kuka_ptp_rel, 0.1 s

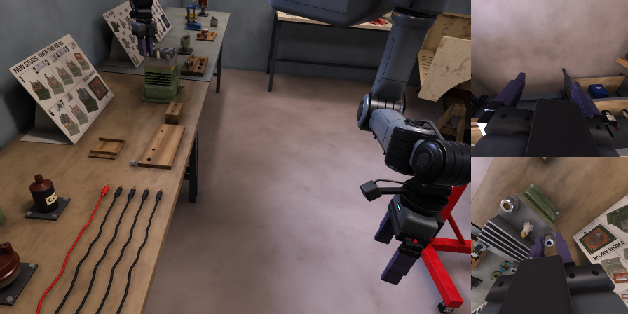R joints 66 112 -111 87 -47 11 -30, 102 -728 215, 1 0 -100, 99 13 1, 26. L joints -3 -2 31 113 20 -105 69, 361 441 192, 12 -4 -99, 87 48 9, 94. Torso joints 629. Base. Camera 880 488 673, -63 -54 -57, -69 72 8

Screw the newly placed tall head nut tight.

R: PTP_REL {A1 -3.14, A2 -0.15, A3 1.14, A4 0.36, A5 2.10, A6 0.92, A7 -11.69}
L: PTP_REL {A1 -0.07, A2 -0.02, A3 0.06, A4 0.05, A5 -0.01, A6 -0.01, A7 -0.05}
